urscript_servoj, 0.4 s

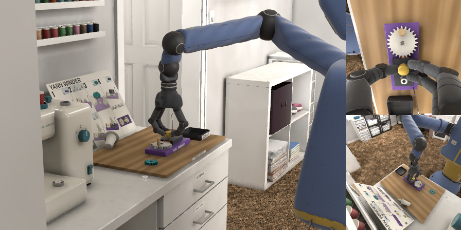R joints 112 17 -104 95 -81 20 159, 772 22 850, 0 0 -100, 99 13 0, 18, tips 0 -23 159, 15 18 160, -15 18 159. Torso joints 456. Camera -576 1587 1426, 63 -74 -23, -76 -65 0
servoj([1.9564, 0.2949, -1.8235, 1.6547, -1.4056, 0.3485, 2.7796])
rq_move(225)
set_thumb([0.000, -0.023, 0.159])
set_index([0.015, 0.018, 0.160])
set_middle([-0.015, 0.018, 0.159])
set_torso([0.456])

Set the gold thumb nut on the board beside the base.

servoj([2.0025, 0.2824, -1.8950, 1.6637, -1.3356, 0.3869, 2.5959])
rq_move(255)
set_thumb([0.000, -0.013, 0.154])
set_index([0.015, 0.011, 0.157])
set_middle([-0.015, 0.011, 0.157])
set_torso([0.457])
